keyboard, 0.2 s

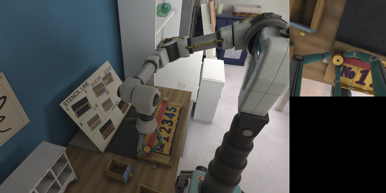R 0 660 486, 0 100 1, 49 -1 87, 35, tips 0 -24 200, 21 12 200, -20 12 199. Base. Camera 716, -1 60 80, 100 2 0

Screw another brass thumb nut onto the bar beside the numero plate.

> w1 q24
